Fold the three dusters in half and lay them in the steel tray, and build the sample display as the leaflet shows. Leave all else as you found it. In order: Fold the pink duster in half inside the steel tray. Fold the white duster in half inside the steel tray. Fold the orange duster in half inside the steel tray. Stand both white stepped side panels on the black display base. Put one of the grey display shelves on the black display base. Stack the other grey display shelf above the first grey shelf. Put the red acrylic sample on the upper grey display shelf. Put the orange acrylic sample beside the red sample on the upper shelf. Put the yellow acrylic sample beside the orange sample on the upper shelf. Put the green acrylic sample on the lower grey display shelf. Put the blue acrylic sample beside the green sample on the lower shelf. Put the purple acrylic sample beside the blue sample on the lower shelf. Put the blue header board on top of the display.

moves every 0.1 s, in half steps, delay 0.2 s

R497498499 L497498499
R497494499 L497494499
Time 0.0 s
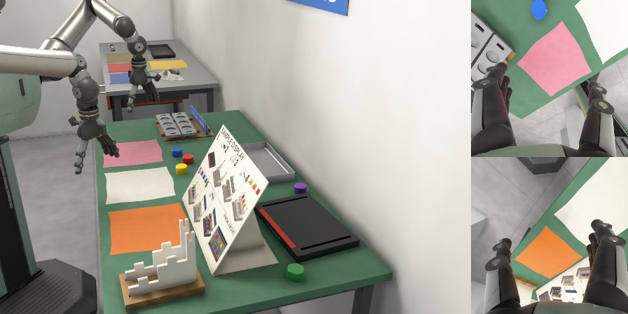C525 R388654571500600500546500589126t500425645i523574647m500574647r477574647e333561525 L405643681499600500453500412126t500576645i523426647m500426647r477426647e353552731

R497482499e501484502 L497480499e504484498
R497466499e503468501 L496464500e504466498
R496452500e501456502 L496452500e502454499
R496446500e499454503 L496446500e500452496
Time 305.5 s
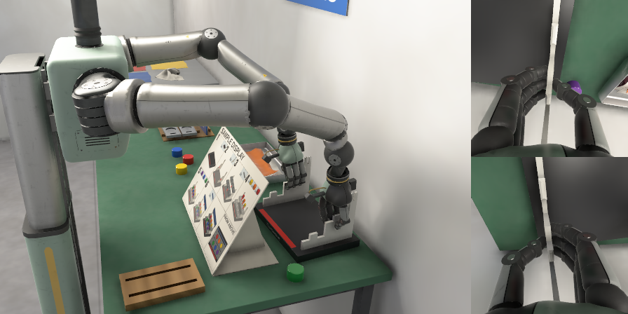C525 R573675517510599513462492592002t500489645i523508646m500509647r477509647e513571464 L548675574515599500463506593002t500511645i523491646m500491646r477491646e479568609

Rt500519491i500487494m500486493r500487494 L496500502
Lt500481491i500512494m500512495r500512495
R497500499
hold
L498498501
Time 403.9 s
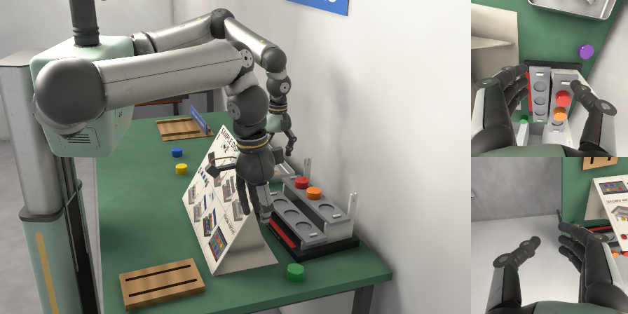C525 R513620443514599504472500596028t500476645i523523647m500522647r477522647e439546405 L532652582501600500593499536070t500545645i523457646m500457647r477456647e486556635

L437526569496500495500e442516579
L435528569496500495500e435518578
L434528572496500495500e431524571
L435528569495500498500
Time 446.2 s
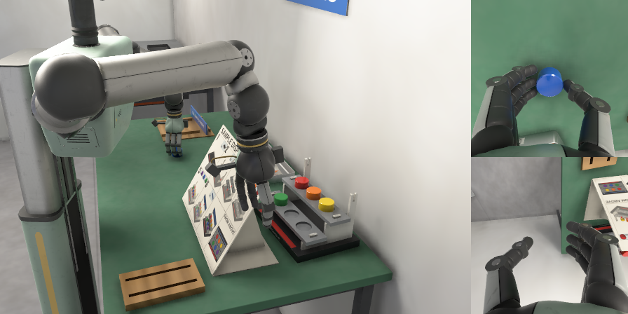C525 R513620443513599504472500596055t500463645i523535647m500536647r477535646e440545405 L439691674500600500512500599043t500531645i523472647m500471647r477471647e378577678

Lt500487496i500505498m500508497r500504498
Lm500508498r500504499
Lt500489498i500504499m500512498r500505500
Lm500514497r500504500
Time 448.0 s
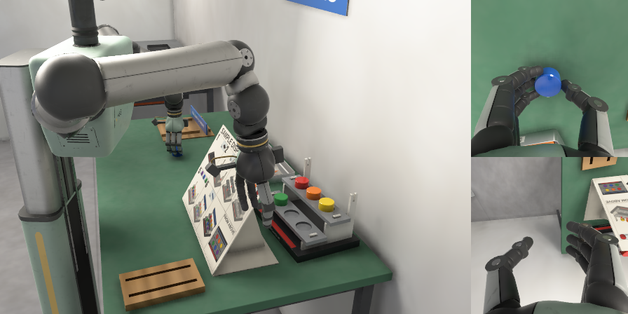C525 R513620443513599504472500596055t500463645i523535647m500536647r477535646e440545405 L439689674500600500511500599039t500527644i523481645m500470647r477478645e377577678

L527458481
L545466468e542510514
L562474458e558514522
Re500498500 L574478451e584504525
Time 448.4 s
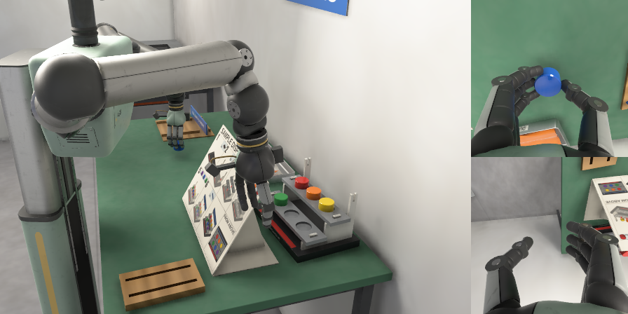C525 R513619443513599504472500596055t500463645i523535647m500536647r477535646e440545405 L442681672500600500512500599039t500527644i523481645m500470647r477478645e377575677

L579482446e596496522
L578484440
L580482439
L580482439
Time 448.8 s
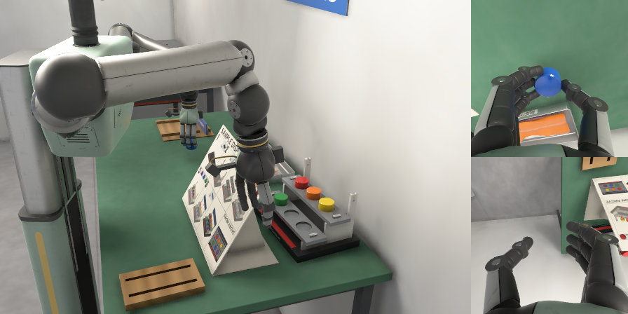C525 R513620443513599504472500596055t500463645i523535647m500536647r477535646e440545405 L458676662500600500512500599039t500527644i523481645m500470647r477478645e394576682

L582484438
L580484439
L580484439e608508486
L579482437e608502477
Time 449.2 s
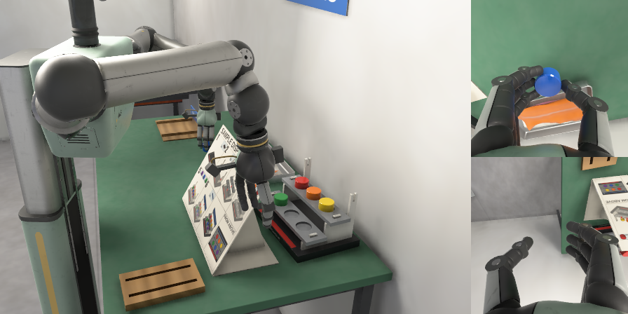C525 R513620443513599504472500596055t500463645i523535647m500536647r477535646e440545405 L476673649500600500512500599039t500527644i523481645m500470647r477478645e416579684

L578482436e603498470
L574484431e602488464
L568484427e597472458
L564484423e596462450
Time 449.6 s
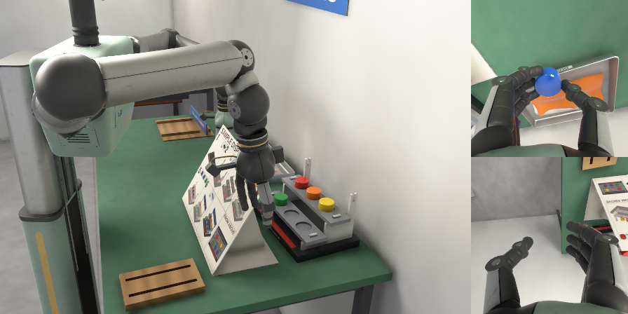C525 R513620443513599504472500596055t500463645i523535647m500536647r477535646e440545405 L494670636500600500512500599039t500527644i523481645m500470647r477478645e439580679

L557484419e592454442
L556484415499500498500e588448433
L554486416e581454428
L552486417e572470427
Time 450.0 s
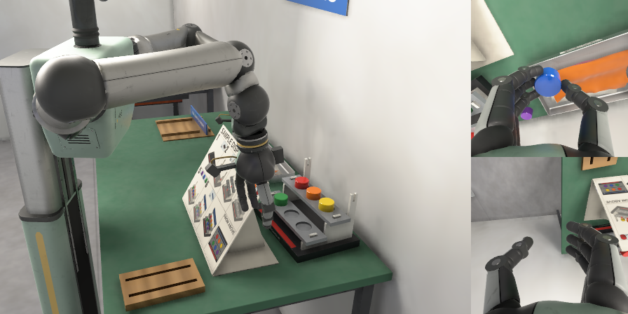C525 R513620443513599504472500596055t500463645i523535647m500536647r477535646e439545405 L508667619500600500512500599039t500527644i523481645m500470647r477478645e460573669

L553484414
L550488411
L545492411r500505499
L539494407
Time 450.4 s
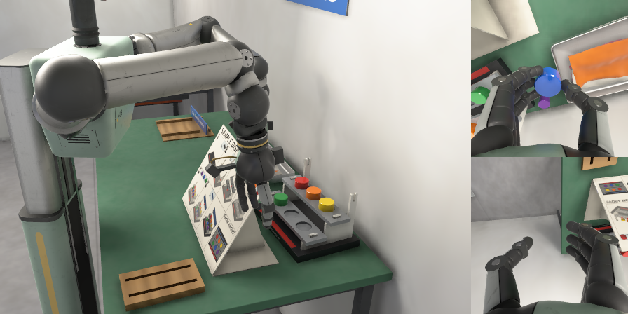C525 R513620443513599504472500596055t500463645i523535647m500536647r477535646e439545405 L519665604500600500511500599039t500527644i523481645m500470647r477478645e476565653

L532496406e547488410
L528496402e543478401
L525496401e537492404
L522500404e532508406
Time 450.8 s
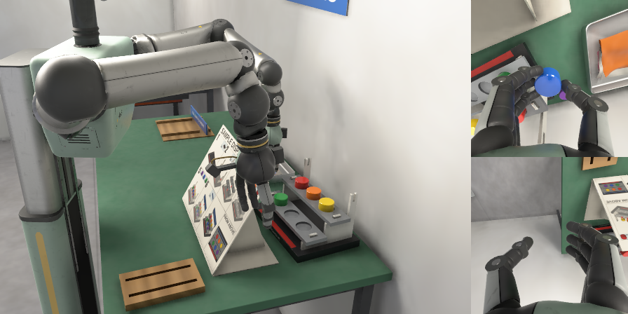C525 R513620443513599504472500596055t500463645i523535647m500536647r477535646e439545405 L529664581500600500511500599039t500527644i523481645m500470647r477478646e487564635

L524502403e527512404
L525504411e520512405
L523506417
L520510429
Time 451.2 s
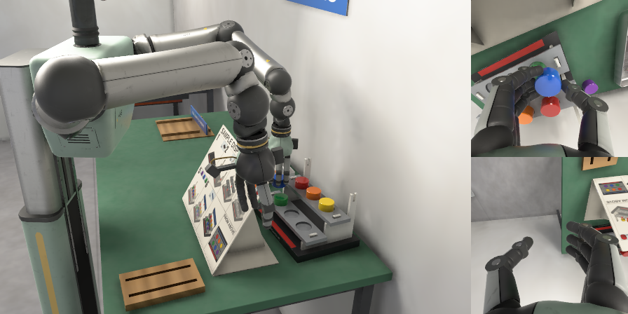C525 R513620443513599504472500596055t500463645i523535647m500536647r477535646e439545405 L536664560500600501511499599039t500527644i523481645m500470647r477478646e495564615

L518516443
L516520458
L512524473
L507524486
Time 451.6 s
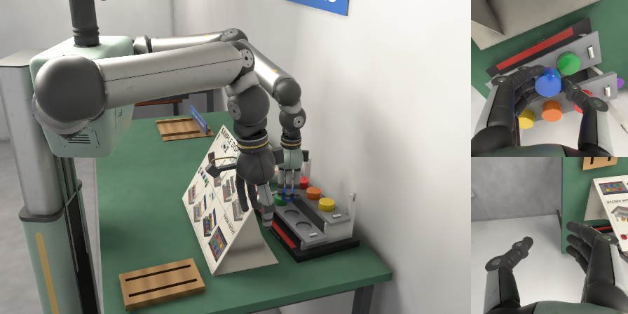C525 R513620443513599504472500596055t500463645i523535647m500536647r477535646e439545405 L541666543500600500511500599039t500527644i523481645m500470647r477478646e497567597

L500522496
L498514501
L498510501
hold
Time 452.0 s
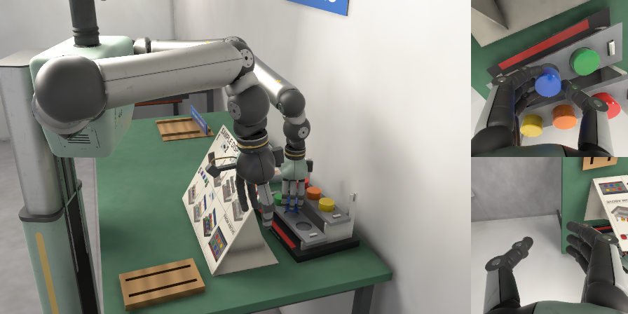C525 R513620443513599504472500596055t500463645i523535647m500536647r477535646e439545405 L543672539500600500511500599039t500527644i523481645m500470647r477478646e497572591

hold
hold
hold
L497498503
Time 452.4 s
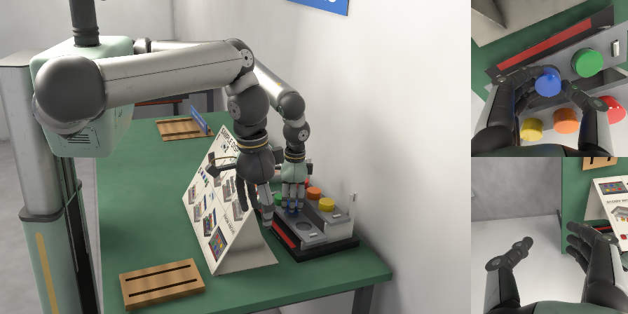C525 R513620443513599504472500596055t500463645i523535647m500536647r477535646e439545405 L543673539500600500512500599039t500527644i523481645m500470647r477478646e497573591

L496498506
hold
hold
hold
Lt500490498
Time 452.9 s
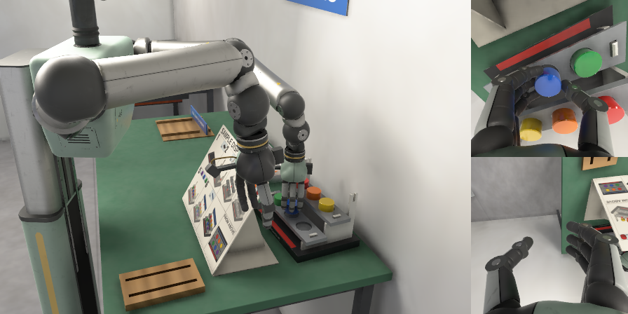C525 R513620443513599504472500596055t500463645i523535647m500536647r477535646e439545405 L543673539500600500511500599039t500527644i523481645m500470647r477478646e497573591

L498502501
L498504501
L497506499
L498508501
L496508502
L496508502
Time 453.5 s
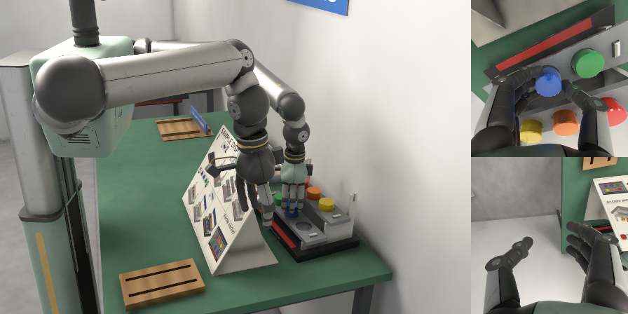C525 R513620443513599504472500596055t500463645i523535647m500536647r477535646e439545405 L543674539500600500512500599039t500528645i523482645m500471647r477479645e497574591

L496506502
L497506503
L497504503
hold
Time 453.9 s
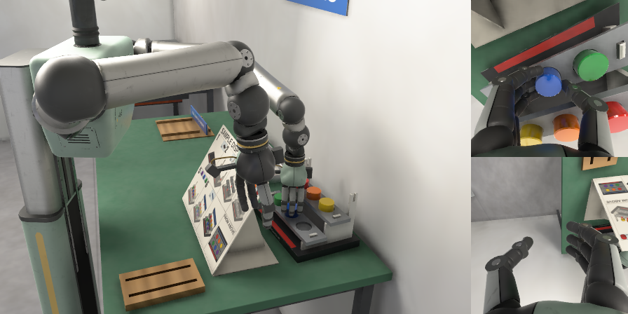C525 R513620443513599504472500596055t500463645i523535647m500536647r477535646e439545405 L543677539500600500511500599039t500528645i523482645m500471647r477479645e497575590

hold
hold
Lt500494499m500507499r500502499
Lt500501500m500501500r500501500
Li500499500m500499500r500499500
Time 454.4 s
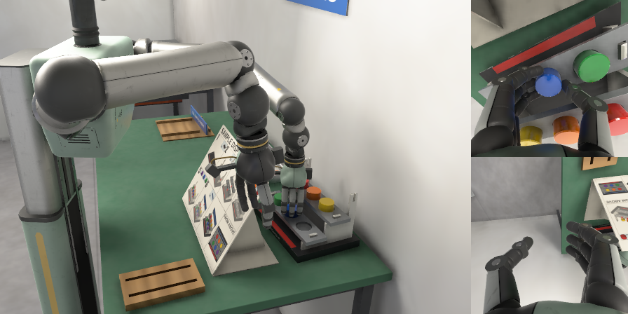C525 R513620443513599504472500596055t500463645i523535647m500536647r477535646e439545405 L543677539500600500512500599039t500528645i523482645m500471647r477479645e497575590

Lr500499500
Lt500501500i500498500m500499500r500498500
Li500498500m500499500
Lt500505499i500494500m500495499r500494500
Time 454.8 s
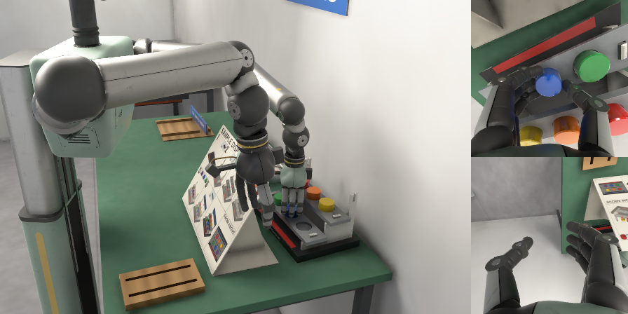C525 R513620443513599504472500596055t500463645i523535647m500536647r477535646e439545405 L543677539500600500512500599043t500530645i523481645m500469648r477478646e497575590

Lt500507499i500488501m500494499r500490500
Lt500506500i500488501m500496499r500491501
Lt500503500i500491501m500499500r500494501
Lm500502500
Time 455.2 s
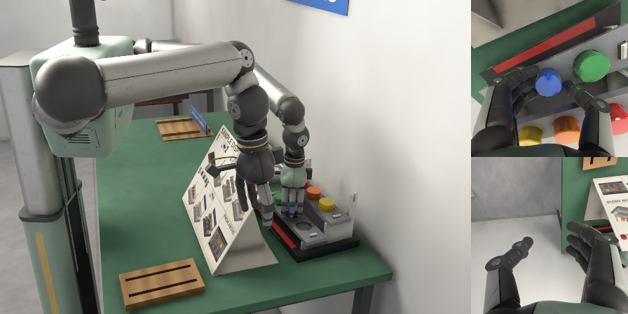C525 R513620443513599504472500596055t500463645i523535647m500536647r477535646e439545405 L543677539500600500511500599050t500533645i523475645m500465647r477473646e497575590

Lr500498500
hold
Li500499500
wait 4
L498492501
L498486501
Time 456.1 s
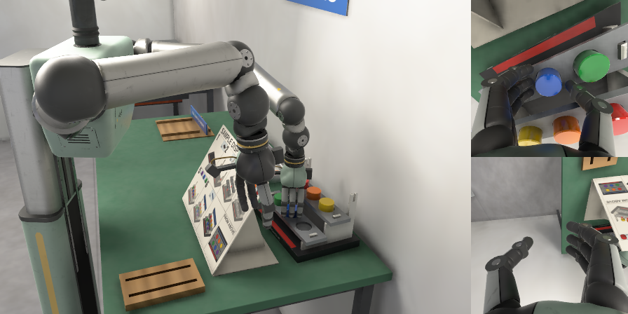C525 R513620443513599504472500596055t500463645i523535647m500536647r477535646e439545405 L543677539500600500511500599052t500536645i523466646m500465647r477466646e497575590

L496478502
L497472503
L499468503
L499470503
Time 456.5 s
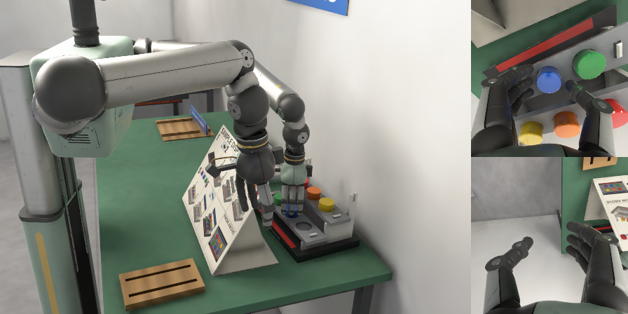C525 R513620443513599504472500596055t500463645i523535647m500536647r477535646e439545405 L543674539500600500512500599052t500536645i523466646m500465647r477466646e497574591

L497474503
L497482503
L498490501
hold
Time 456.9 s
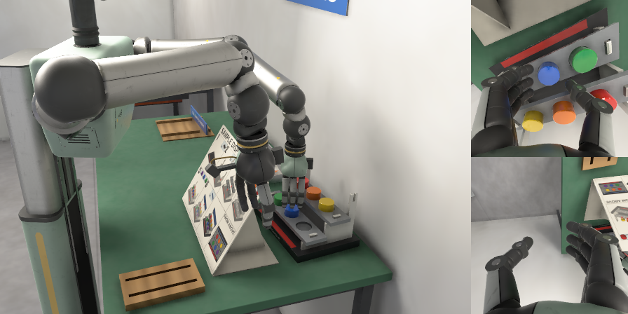C525 R513620443513599504472500596055t500463645i523535647m500536647r477535646e439545405 L543668539500600500512500599052t500536645i523466646m500465647r477466646e497570592

hold
L497498503
L495498504t500502500i500498500m500499500r500498500
L493494510i500497500m500498500
L493488519t500502500
